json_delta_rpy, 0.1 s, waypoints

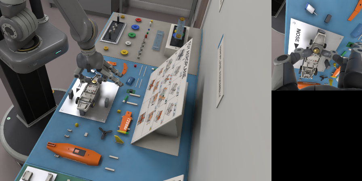R 392 113 60, 7 5 -100, 73 68 9, 27, tips 0 -26 157, 30 119 162, 0 24 160, -30 120 161. Base. Camera 1006 -387 887, -40 53 -75, 75 66 7

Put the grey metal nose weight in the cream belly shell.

{"arm": {"position": {"x": -0.1, "y": 0.0, "z": 0.1}, "thumb": {"thumb_x": 0.0, "thumb_y": 0.0, "thumb_z": 0.1}, "index": {"index_x": 0.0, "index_y": 4.9, "index_z": -4.0}, "middle": {"middle_x": 0.0, "middle_y": 0.2, "middle_z": -0.1}, "ring": {"ring_x": 0.0, "ring_y": 3.1, "ring_z": -2.4}}, "base": {"forward": 0.4, "left": 0.0, "turn_left": 0.1}}
